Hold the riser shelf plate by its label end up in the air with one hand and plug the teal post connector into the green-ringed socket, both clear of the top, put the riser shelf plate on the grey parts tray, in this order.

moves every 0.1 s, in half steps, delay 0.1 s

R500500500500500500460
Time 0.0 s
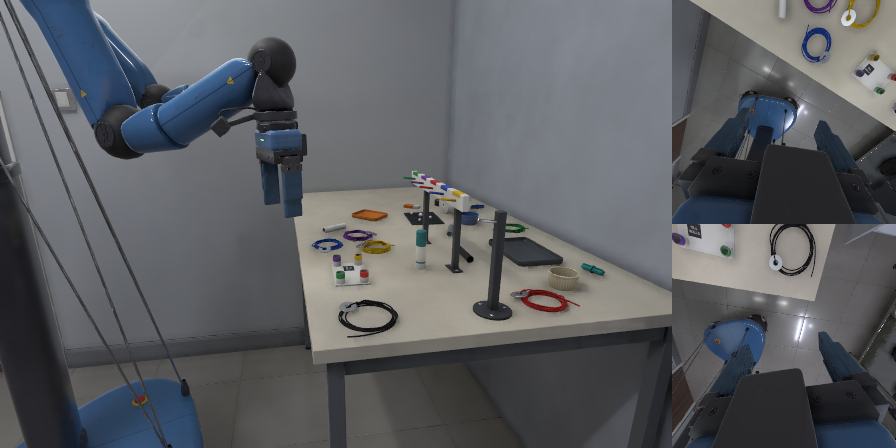C516 R476543419500600500546500411094e403510440 L455533530500600500545500411094e379496539

R504500491500508500460 L491506506500502500500
R510498479498522500460 L479518515500506500500
R514496468496530499461 L470526521500508500500
R517498464496534499500 L466528522500510500500
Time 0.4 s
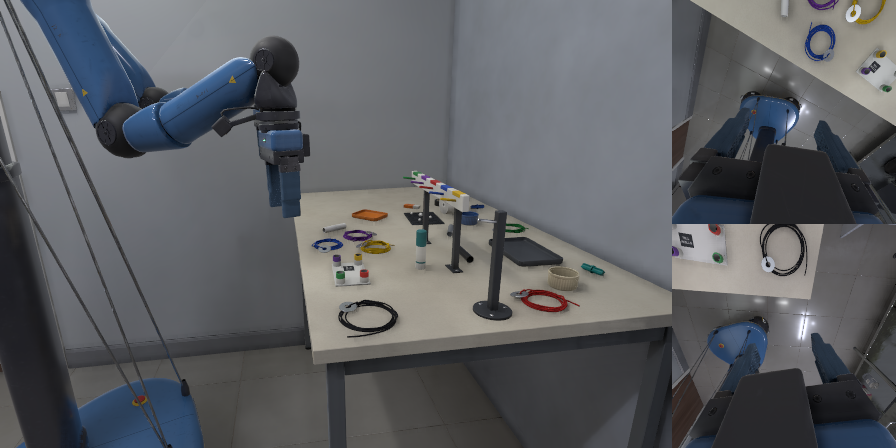C516 R477543416500600499536499407068e404509439 L452536532500600500543500410094e376498540

R517498464498536498500 L464528522500510500500
R514496462498536498500 L464528522500510500500
R514496460496534499500 L462526523500510500500
R514496462496534499500 L461526521500510500500
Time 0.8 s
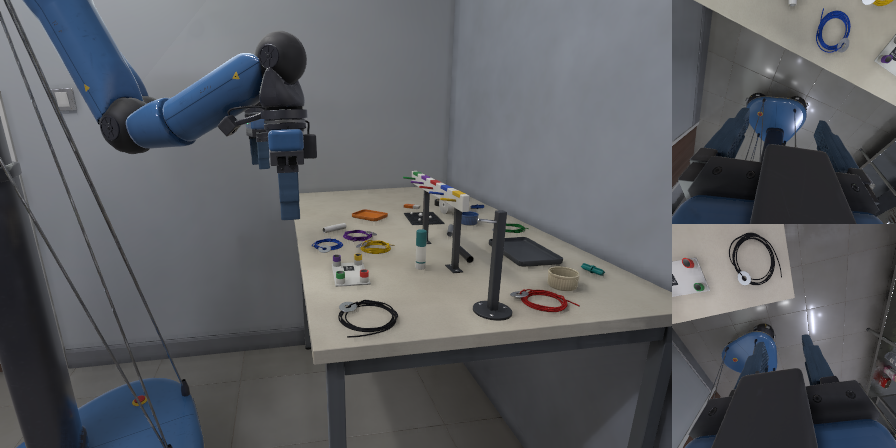C516 R481543406500600496506496400050e409507435 L443542538500600500535500406094e366505543

R512496463496536499500 L460526521500510500500
R512496461495536497500 L460524521500510500500
R512496461495534497500 L457522519500510502500
R510494461496534499500 L457520518500510502500
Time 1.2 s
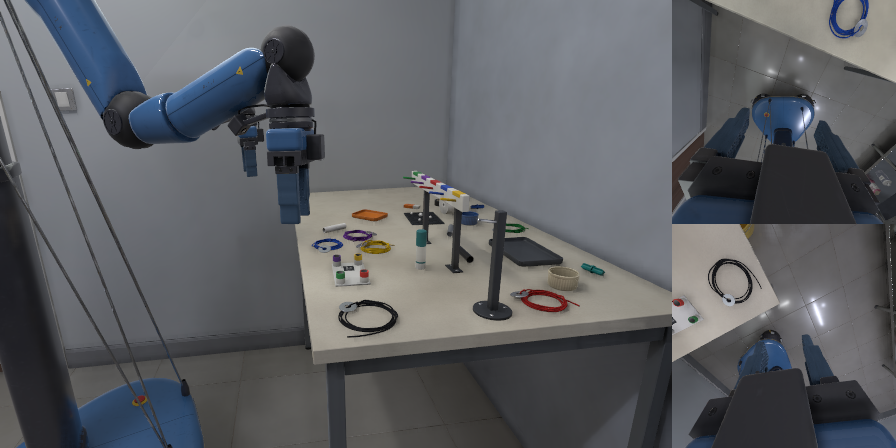C516 R484542397500600493479493403050e413504432 L434548543500600500527500404094e356509544

R510494459495536497500 L457520518500510500500
R510494459495536497500 L455518518500510500500
R506494460495534497500 L454518516500510500500
R506492460495534497500 L454516516500510500500
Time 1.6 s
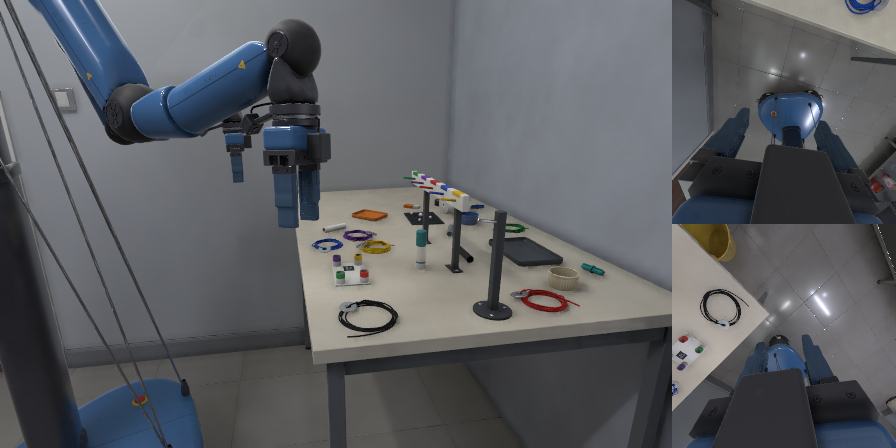C516 R486541388499599490453491412050e416501428 L424552547500600500519500402094e346513546

R505494458497534497500 L452514516500510500500
R505492456497536497500 L452514514500510500500
R503492458495536497500 L454512512502510500500
R503490458493534497500 L452510513502510502500
